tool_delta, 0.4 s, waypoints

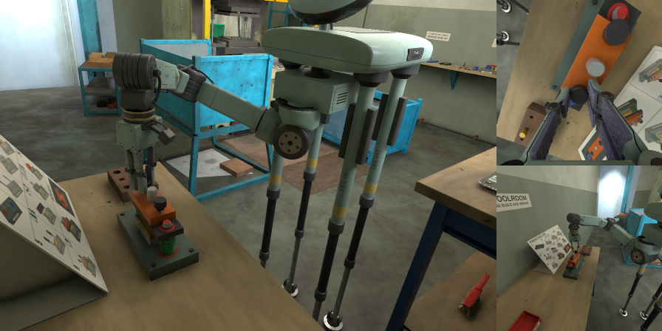R -211 381 654, 0 100 0, -45 0 -89, 26. Base. Camera 523, 3 44 90, 100 -7 0

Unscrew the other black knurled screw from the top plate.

R501501500500500388494 B500500500
